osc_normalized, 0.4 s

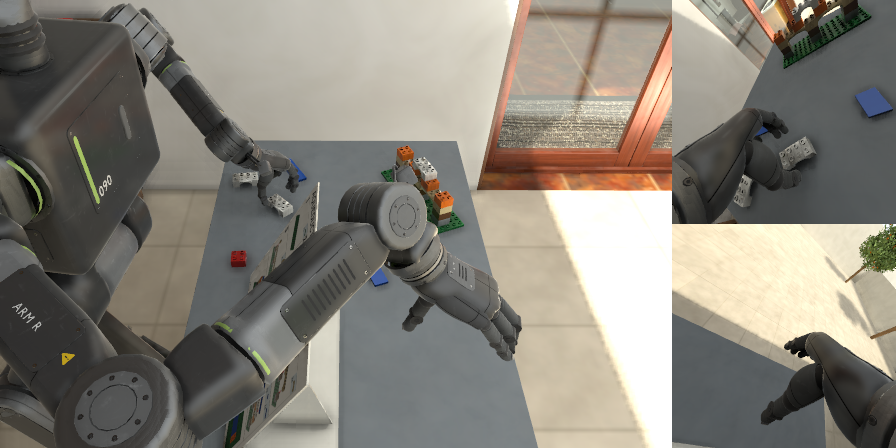R 566 -146 1096, 0 0 -100, 100 0 0, 96, tips 15 -12 123, 21 106 124, 4 106 125, -13 107 122, -28 104 102. L 189 408 810, 0 0 -100, -63 -77 -1, 62, tips 15 -8 124, 24 -85 125, 6 -85 125, -10 -40 66, -21 -39 59. Base. Camera 478 -599 1688, -11 72 -69, 99 15 0

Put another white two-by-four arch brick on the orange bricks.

[0.003, 0.001, -0.001, 0.000, 0.000, 0.000, -1.00, 0.000, 0.000, 0.000, 0.000, 0.000, 0.000, 0.000, 0.000, 0.000, 0.000, 0.000, 0.000, 0.000, 0.000, 0.000, 0.002, 0.000, -0.007, 0.000, 0.000, 0.000, -0.29, 0.000, 0.000, 0.000, 0.000, 0.000, 0.000, 0.000, 0.000, 0.000, 0.000, 0.000, 0.000, 0.000, 0.000, 0.000, 0.000, 0.000, 0.000]
